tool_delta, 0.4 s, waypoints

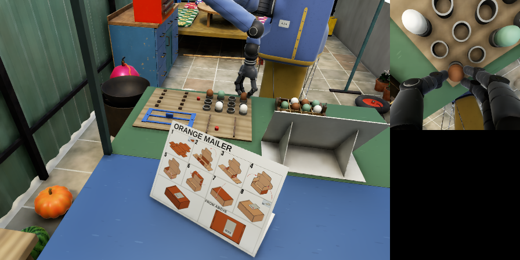R 317 719 1377, 1 100 0, -64 1 77, 29, tips 0 -26 176, 15 27 178, -15 24 178. Base. Camera 1604, 2 59 81, 100 -3 0

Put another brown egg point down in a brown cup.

R492489436500500500485t500510497i500491498m500493498 B500500500
